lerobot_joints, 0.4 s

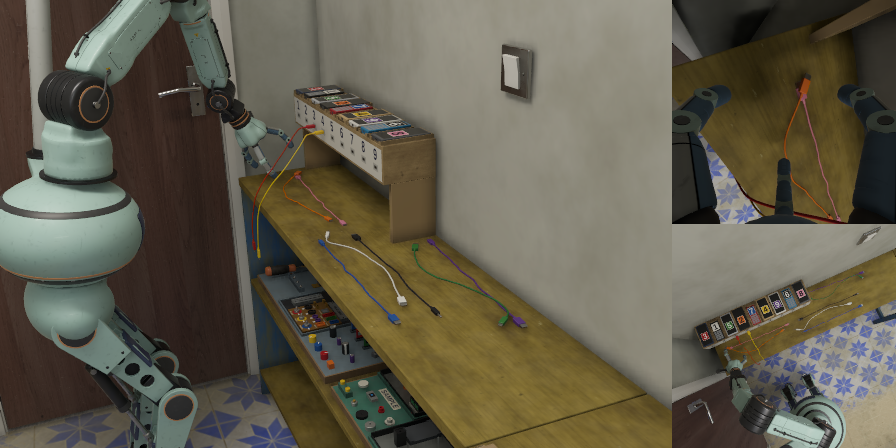R joints -31 41 112 59 -19 21, 502 256 826, 54 6 -84, 51 -82 27, 122, tips 0 -69 147, 60 35 147, -60 35 147. Torso joints 277. Base. Camera -199 -1724 1460, 38 85 -37, 90 -43 -5
{"j1.pos": -31.0, "j2.pos": 40.9, "j3.pos": 111.6, "j4.pos": 59.2, "j5.pos": -19.0, "j6.pos": 21.1, "grip.pos": 86, "thumb_x.pos": 0.0, "thumb_y.pos": -68.6, "thumb_z.pos": 146.7, "index_x.pos": 60.4, "index_y.pos": 34.6, "index_z.pos": 147.0, "middle_x.pos": -60.0, "middle_y.pos": 34.8, "middle_z.pos": 147.0, "t1.pos": 276.8, "forward.pos": 0.0, "left.pos": 0.0, "turn_left.pos": 0.0}

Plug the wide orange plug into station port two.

{"j1.pos": -30.5, "j2.pos": 41.1, "j3.pos": 113.7, "j4.pos": 47.2, "j5.pos": -22.2, "j6.pos": 31.9, "grip.pos": 68, "thumb_x.pos": 0.0, "thumb_y.pos": -59.3, "thumb_z.pos": 146.9, "index_x.pos": 46.0, "index_y.pos": 26.6, "index_z.pos": 147.0, "middle_x.pos": -45.7, "middle_y.pos": 26.7, "middle_z.pos": 147.0, "t1.pos": 276.8, "forward.pos": 0.0, "left.pos": 0.0, "turn_left.pos": 0.0}
